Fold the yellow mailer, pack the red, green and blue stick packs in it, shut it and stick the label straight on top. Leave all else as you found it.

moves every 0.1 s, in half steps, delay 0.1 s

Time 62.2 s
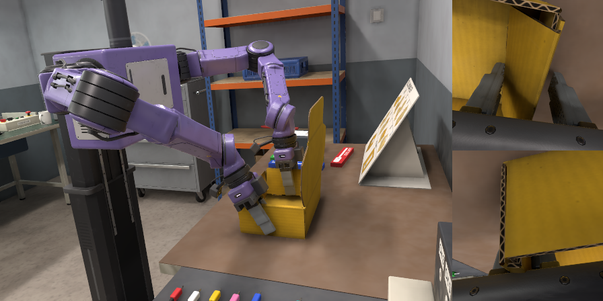C515 R517605450546587482538499593014e450516400 L539604504517598493538500593056e529511582

L508496501484502456500e498504521
L508496499485502460500
L508496499488500466500
L506498499489500474500
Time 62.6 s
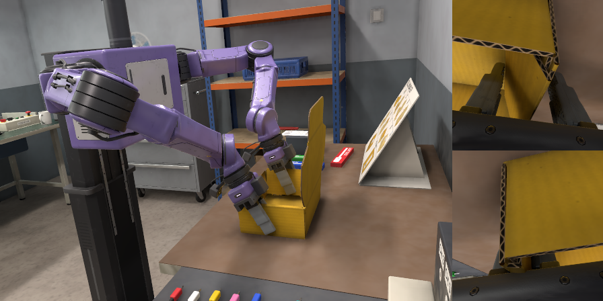C515 R517605450546587482538499593014e450516400 L540603504540590483538500592056e529512585

hold
L504500499497500492500
hold
hold
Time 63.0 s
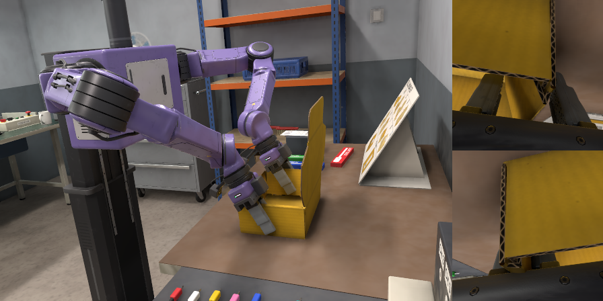C515 R517605450546587482538500593014e450516400 L540603504546586480538501592055e529513585

hold
L504504499502500500460
L504508499502500500460
L504508501502500500460
L505504505502500500485
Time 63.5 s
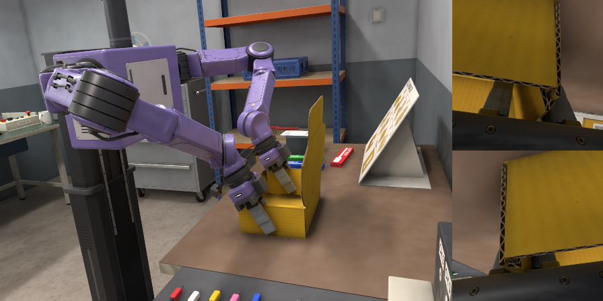C515 R518605450546587482538499593014e451516400 L540603503546587481538500592020e529513585

hold
hold
hold
hold
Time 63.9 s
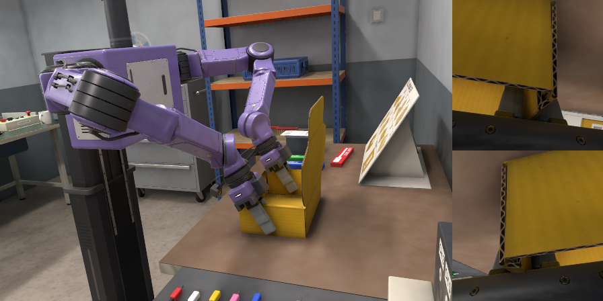C515 R518605450546587482538499593014e450516400 L540604504547586481538500593014e529513585

hold
L502508500500502502506
L502514502
L504520501
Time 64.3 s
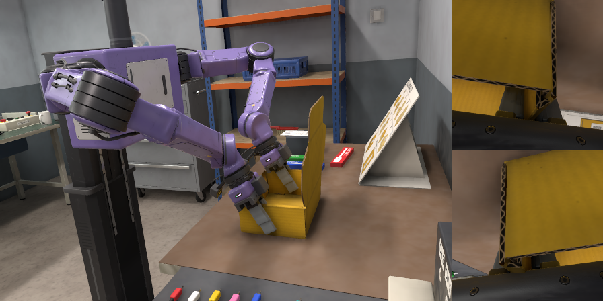C515 R518605450546587482538500593014e451516400 L540604504546586481538500593015e529513585

L504524501
L506532501
L508536501502500500500
L508536501
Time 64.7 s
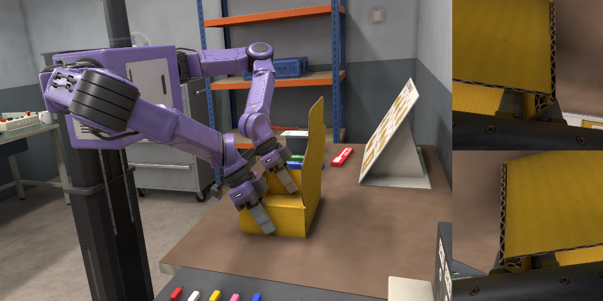C515 R518605450546587482538499593014e451516400 L540605504546587481538500593014e529514584

hold
hold
hold
hold
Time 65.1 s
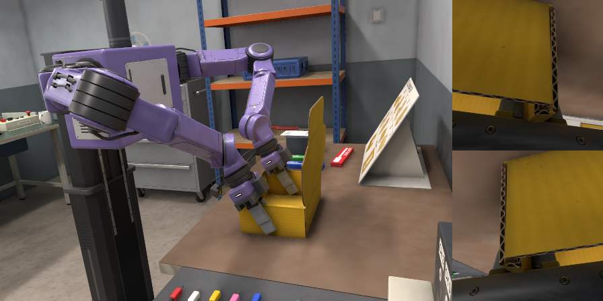C515 R518605450546587482538499593014e451516400 L540606504545587482537500593014e529514584

R503510495 L508518499
R502506498 L506510499
R502502498 L504502499
R502498498 L504496497
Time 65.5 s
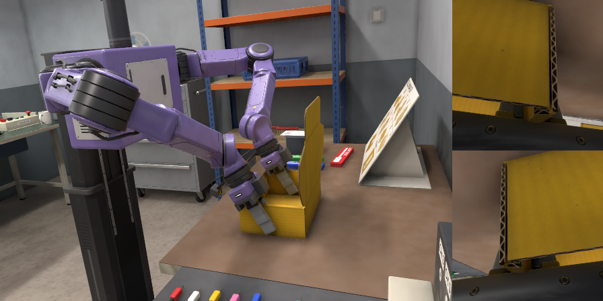C515 R518605450545587482538499593014e451516400 L540606504545588482537500593014e529514584

R502496498 L504494497
hold
R500500500 L500498500
hold
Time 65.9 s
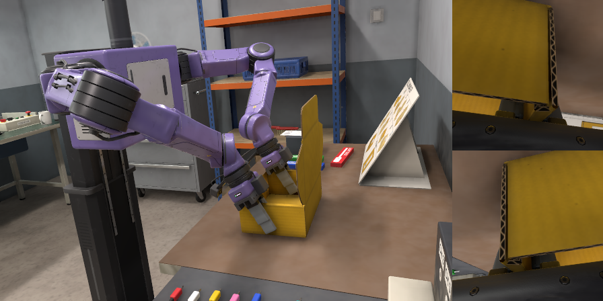C515 R518605450547586481538500593014e450516400 L541605504546587481538500593014e529513584

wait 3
L498500500
L496498501
hold
hold
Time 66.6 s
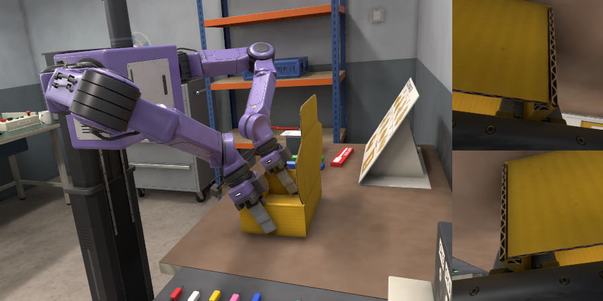C515 R518605450547586481538500593014e450516400 L540605504546587482537500593014e529513584

hold
R500504500498502500538 L500500498500502500538
hold
L500500500
R498504500
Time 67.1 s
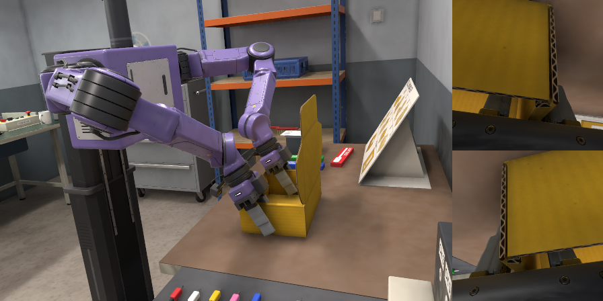C515 R518605450546586481538500593052e451516400 L540605504546587482538500593052e529513584

R498500500 L500498500
R498484500 L500482500
R500462500 L496460503500502500500
R500432500 L486434511502510500500e492466534
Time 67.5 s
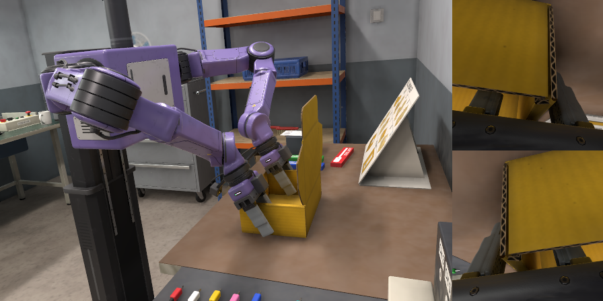C515 R518603450546587481538500592052e450515400 L540602504546587481538500592052e529511585

R500410500 L469420522506520501500
R491404497500492500500 L457420534511532502500
R481412495500484502500e451460476 L455430543513538506500
R467440488499472504500 L471448552515542505500
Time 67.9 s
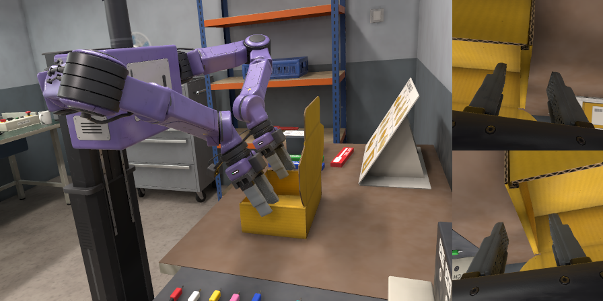C515 R517588449547586482535500594052e445506397 L534589509542588479552496586052e526504594

R456468484499464504500 L492464556515544505500
R454488482499458504500 L519482562515544505500
R454498482499456504500 L542494566515544505500e458510583
R464498480499454504500 L559504569515542505500e459518577
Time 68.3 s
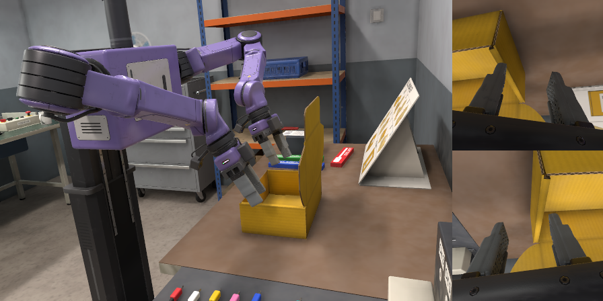C515 R509584447548588492513502599052e432506392 L535585518533591477572492569052e519502609

R474500478499454504500 L570508571515542505500
R489498474497454505500 L572510572515544505500
R501498471497454505500 L574512574515544505500
R513498469497454505500 L574512574515544505500
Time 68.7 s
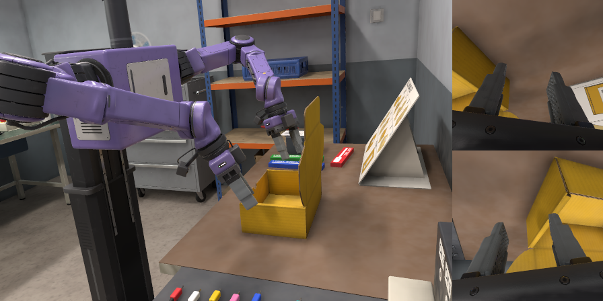C515 R506583443546589504487503599052e421507389 L547586530525594477587489549052e513505619

R523496469499454504500 L574512574515544503500
R531496468499454504500 L574510574515544503500
R537496467499454504500 L574510574515544503500e495512507
R543494466499454504500 L574510574515544505500e502512500
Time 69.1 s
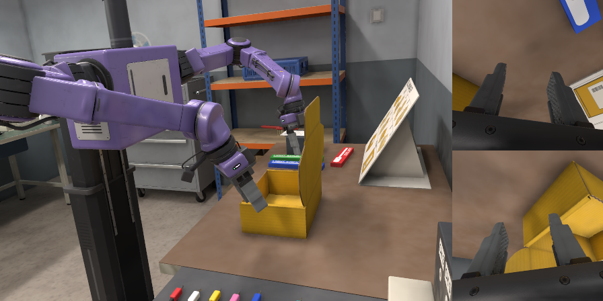C515 R510583437541590515461503592052e420506389 L560588543517597480596489525052e511506622

R544494464496456503500e527504505 L574510574515544505500
R545494466496454503500e529504505 L574510574515544505500
R542496464499454504500e534508506 L574510574517544503500
R542494464499454504500e542510509 L574510574515544503500
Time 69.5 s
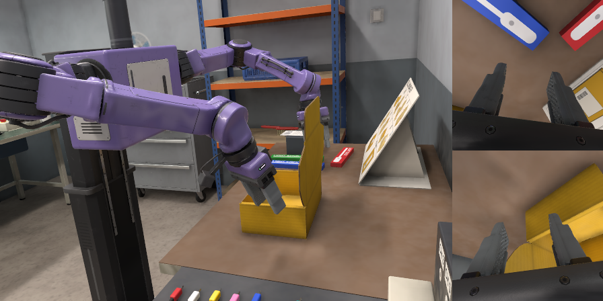C515 R518582431534591523439503579052e424507389 L572590555509598485600491499052e512508620

R542494464499454504500 L574510574515544503500
R542494464498454502500 L575510576515544505500
R542494464498454502500 L575510576515544503500
R542494464498456502500 L574508574515542503500
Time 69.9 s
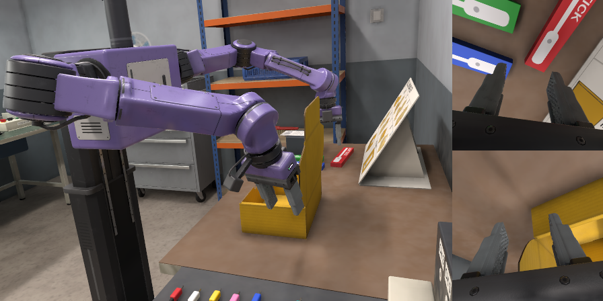C515 R525581425525592531420501560052e432508391 L585591567503600492596495473052e517508615

R541494466499458504500 L570508571515540503500
R533494472498466502500 L560506560513534504500
R524496477498474502500 L545506547511528502500
R514498487498484500500 L527504528
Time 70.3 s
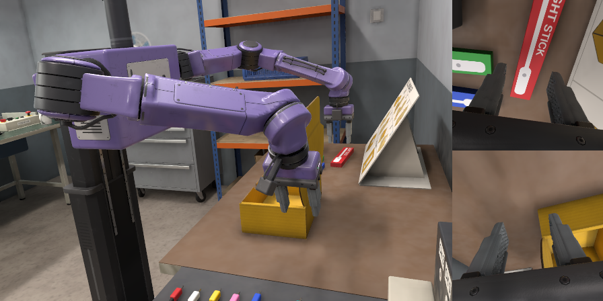C515 R531580420516593535409500542052e441510395 L595593578499600499589500453052e521511608

hold
hold
L500498500
hold
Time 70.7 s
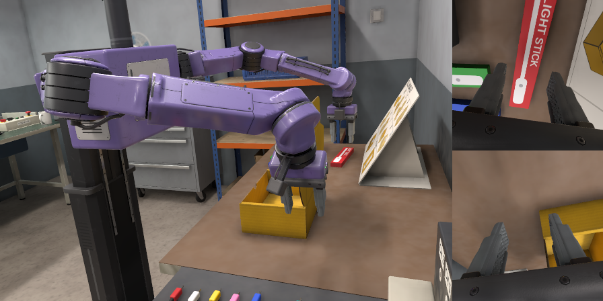C515 R532580420514593535408500538052e442510395 L597593580500600500587500451052e522511606

hold
L500500500
hold
R500498500
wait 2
L500520500
L500542502
Re500498500 L500566502e508534486
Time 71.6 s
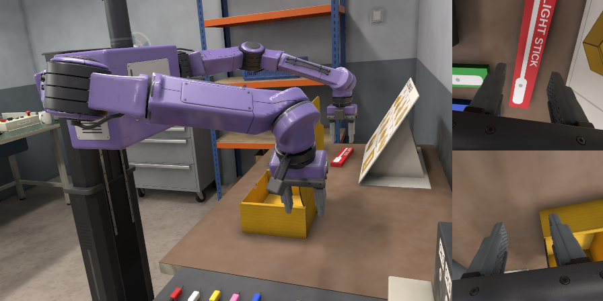C515 R532580419515593534408500538052e442510395 L597594580500600500587500451052e522512606

L500574502
L500568502
L500552500
L500530500
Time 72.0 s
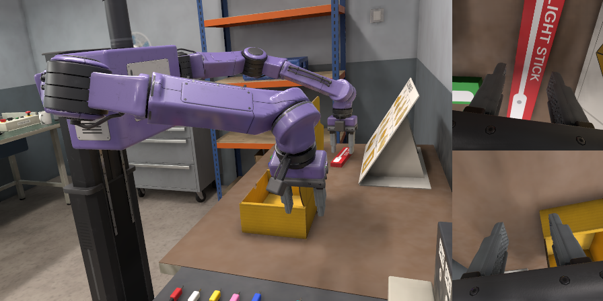C515 R532580420515593534408500538052e442509395 L597606580499600500587500451052e524518603

hold
hold
hold
L500500500500500500483
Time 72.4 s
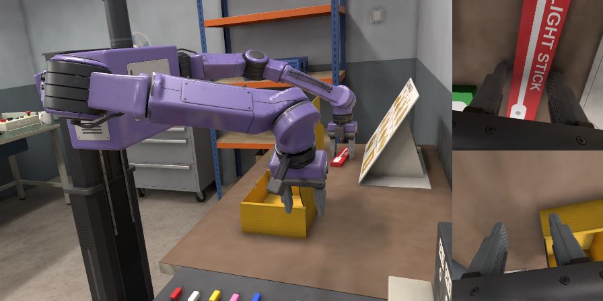C515 R532580419515593534408500538052e442509396 L597609580500600500587500451052e524519602

hold
hold
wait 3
L500496500
L498478500
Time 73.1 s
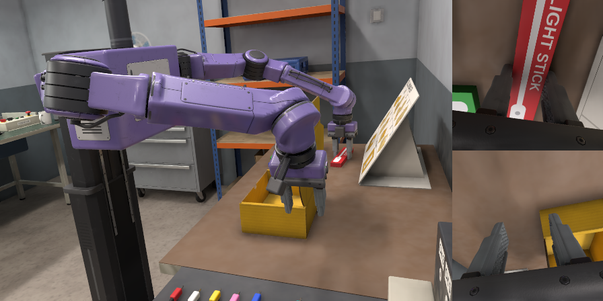C515 R532580420515593534408500538052e442509395 L597609580500600500587500451037e524519602

L493458497
L472440481
L444434461500498500500
L418440442e468456559
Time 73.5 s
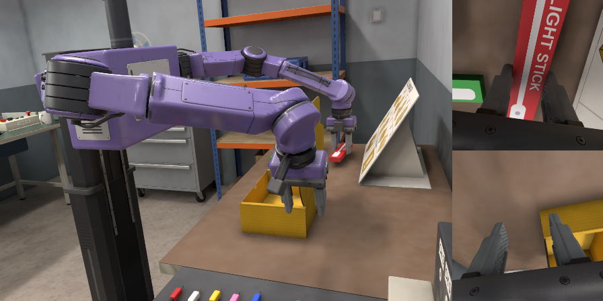C515 R532580419514593534408500538052e442509395 L594601577500600500587500451037e522513607

L402450428500496500500e467466555
L392458422e470476546
L390462418500496502500
L388462419500496502500
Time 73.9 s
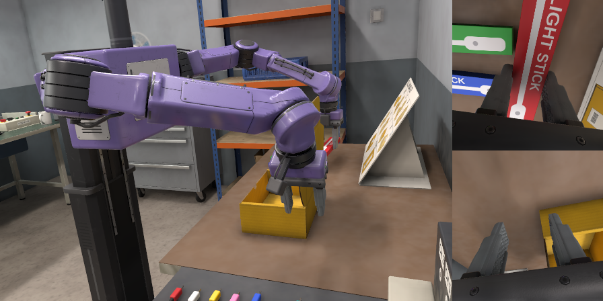C515 R532580420514593534408500538052e442509396 L577593565501600500588499452037e516508616

L388462419500496502500
L389462416500496502500
L393466414498496502500
L403472402498496502500e514478475
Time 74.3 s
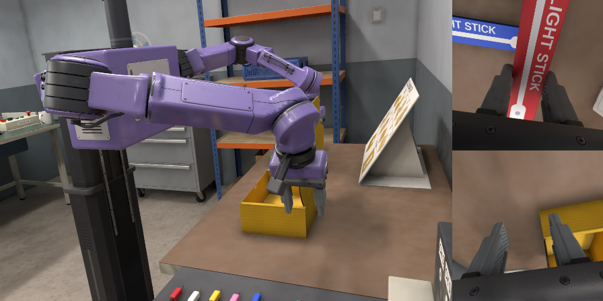C515 R532580420514593534408500538052e442509396 L559586552501600500589500455037e514504617

L415480391498496502500e528478452
L431488378500496502500e543476423
L442494372500496502500e548474404
L449498367500496500500e546476394
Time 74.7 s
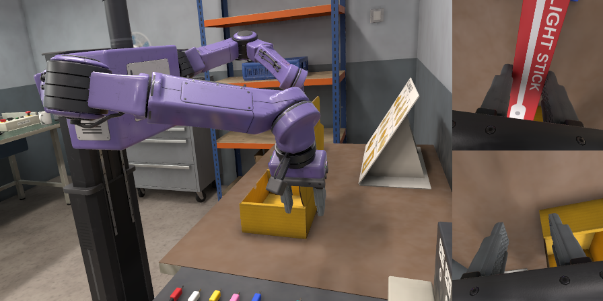C515 R532580420515593534408500538052e442509395 L546584533500600500590500457037e520500607

L453498366498496500500e540482385
L453500366498496500500e534486382
R500498500 L453500366498496500500e527490377
L455500366e518494375
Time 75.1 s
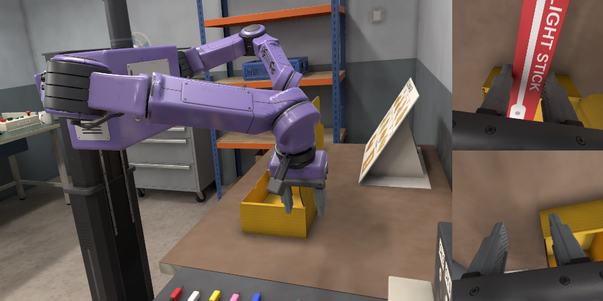C515 R532580419515593534408500538052e442509395 L538584511500600500591500459037e526497587

L455500364498496500500e509498372
L455498366498496500500e501504372
L457498374e494508379
L462498393498496500500e490508400
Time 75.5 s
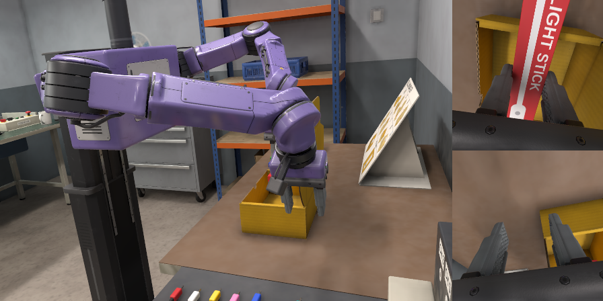C515 R532580419515593534408500538052e442509396 L531584489500600500592501461037e527497566

L473500418e488508423
L483500450e491506453
L494500477
L499498494
